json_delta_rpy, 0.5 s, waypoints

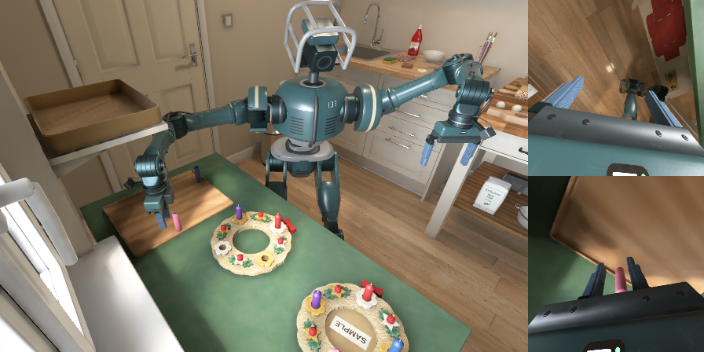R 460 -510 55, -1 0 -100, -100 -3 1, 38. L 408 349 236, 0 0 -100, 0 -100 0, 110. Base. Camera 1138 -190 705, -82 0 -58, 0 100 -1

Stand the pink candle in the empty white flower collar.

{"right": {"position": {"x": -0.7, "y": 24.0, "z": -7.9}, "rotation": {"roll": -0.2, "pitch": 0.0, "yaw": 0.1}}, "base": {"forward": -0.2, "left": 0.1, "turn_left": 0.0}}
